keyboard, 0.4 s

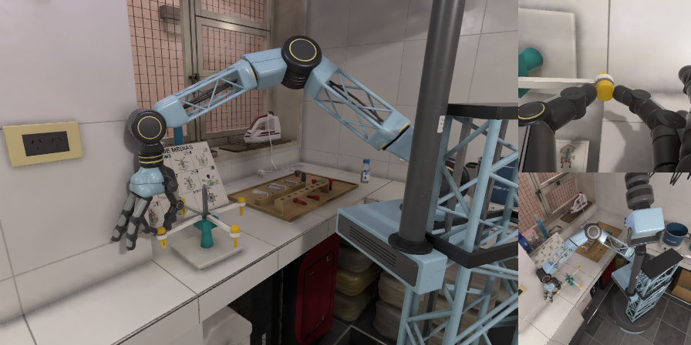R -271 368 754, 3 100 3, -70 4 -71, 17, tips 0 -21 174, 30 95 176, 0 20 177, -30 106 172. Base. Camera 503, 0 27 96, 100 -1 0

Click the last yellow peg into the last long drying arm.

> s1 x15
